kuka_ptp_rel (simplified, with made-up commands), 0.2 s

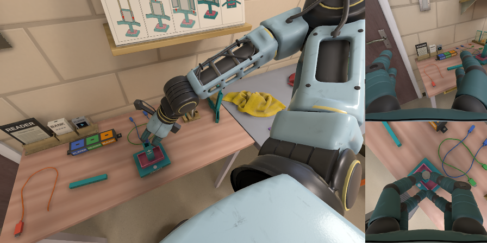R joints -35 125 29 140 80 -38 136, 402 -146 177, 37 31 -88, 57 -82 -5, 8, tips 19 -12 131, 19 13 131, -19 6 130, -19 -6 130. L joints -10 14 72 123 -73 94 -148, 336 425 295, 84 -54 -7, -54 -83 -16, 112, tips 19 66 131, 19 -66 131, -19 -66 131, -19 66 131. Torso joints 658. Base. Head -39 50. Camera 112 -48 594, 50 -41 -76, -63 -78 0

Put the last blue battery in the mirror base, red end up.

R: PTP_REL {A1 -0.15, A2 0.29, A3 0.21, A4 -0.01, A5 -0.12, A6 0.06, A7 0.39}
R: GRIP(0.0)
